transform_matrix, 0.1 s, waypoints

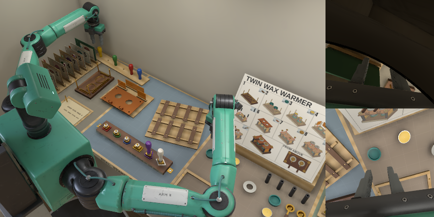R 603 -359 145, 0 0 -100, 0 -100 0, 32. L 687 597 120, 1 -1 -100, 40 -92 1, 44. Base. Camera -100 -763 1166, 47 49 -73, 71 -70 -1
right matrix: 1.000 0.003 0.000 0.603 0.003 -1.000 -0.003 -0.359 0.000 0.003 -1.000 0.145; gripper: 0.032
left matrix: 0.917 0.399 0.006 0.687 0.399 -0.917 -0.006 0.597 0.003 0.008 -1.000 0.120; gripper: 0.044
base: 0.000 0.000 0.000

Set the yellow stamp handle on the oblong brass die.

right matrix: 1.000 0.003 0.000 0.603 0.003 -1.000 -0.001 -0.360 0.000 0.001 -1.000 0.145
left matrix: 0.931 0.366 0.012 0.689 0.366 -0.931 -0.003 0.601 0.010 0.007 -1.000 0.112
